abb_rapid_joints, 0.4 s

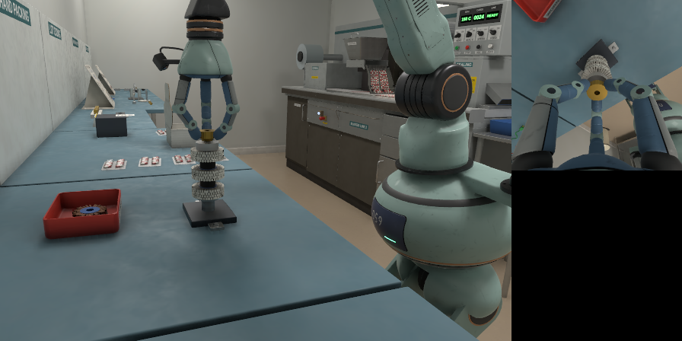R joints -13 17 92 -2 62 168, 478 109 158, 0 0 -100, -90 -44 0, 25, tips 0 -20 146, 18 10 146, -18 10 146. Torso joints 255. Base. Camera 533 784 264, -20 -95 -26, -98 20 2
MoveAbsJ [-13.0,17.4,92.1,-2.3,62.0,167.6], vmax, fine, tool0;
g_MoveTo 25.0;
Set_thumb [0.0,-20.3,146.3];
Set_index [17.7,10.5,146.3];
Set_middle [-17.9,10.3,146.2];
Set_torso [254.8];
Set_base [0.0,0.0,0.0];

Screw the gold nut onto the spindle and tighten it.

MoveAbsJ [-13.0,17.3,91.9,-2.3,62.2,155.5], vmax, fine, tool0;
g_MoveTo 32.1;
Set_thumb [0.0,-24.9,146.7];
Set_index [22.2,12.8,146.7];
Set_middle [-21.6,12.7,146.6];
